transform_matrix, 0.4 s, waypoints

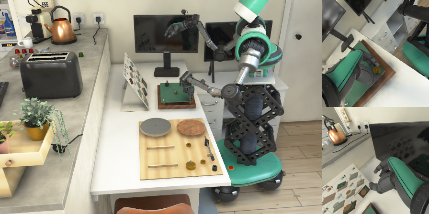R 605 -199 381, 59 50 -64, 65 -76 1, 20, tips 14 23 124, 15 71 126, 7 44 74, -10 40 66, -22 39 59. L 392 137 70, 1 -2 -100, 4 100 -2, 19, tips 14 -30 124, 23 -64 125, 5 -64 126, -10 -43 56, -22 -42 51. Base. Camera 184 1952 1034, 19 -85 -49, -98 -21 -2
right matrix: 0.482 0.647 0.591 0.605 0.415 -0.763 0.496 -0.199 0.771 0.006 -0.637 0.381; gripper: 0.020; thumb: 0.014 0.023 0.124; index: 0.015 0.071 0.126; middle: 0.007 0.044 0.074; ring: -0.010 0.040 0.066; little: -0.022 0.039 0.059
left matrix: -0.999 0.043 0.011 0.392 0.043 0.999 -0.020 0.137 -0.012 -0.019 -1.000 0.070; gripper: 0.019; thumb: 0.014 -0.030 0.124; index: 0.023 -0.064 0.125; middle: 0.005 -0.064 0.126; ring: -0.010 -0.043 0.056; little: -0.022 -0.042 0.051
base: 0.000 0.000 0.000

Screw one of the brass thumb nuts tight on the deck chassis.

right matrix: 0.482 0.647 0.591 0.604 0.415 -0.763 0.496 -0.199 0.772 0.007 -0.636 0.382; thumb: 0.015 0.023 0.124; index: 0.015 0.070 0.126; ring: -0.010 0.040 0.065; little: -0.021 0.039 0.059
left matrix: -0.999 0.042 0.009 0.390 0.042 0.999 -0.018 0.138 -0.010 -0.017 -1.000 0.072; gripper: 0.025; thumb: 0.014 -0.027 0.124; index: 0.023 -0.067 0.125; middle: 0.005 -0.068 0.126; little: -0.021 -0.041 0.051
